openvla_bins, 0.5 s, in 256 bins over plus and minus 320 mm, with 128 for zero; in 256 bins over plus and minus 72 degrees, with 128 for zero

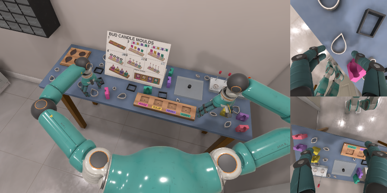R 332 80 822, -3 55 83, -100 0 -3, 126, tips 0 -75 146, 12 74 147, -12 74 147. L -325 -38 1076, -2 56 83, 77 -53 37, 66, tips 0 42 146, 12 -41 147, -12 -41 147. Base. Camera 929, 3 -56 -83

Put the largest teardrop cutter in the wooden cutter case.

128 128 128 128 128 128 255 128 128 128 128 128 128 128 128 128 127 130 134 128 128 128 112 128 126 128 128 130 128 128 130 128 128 128 128
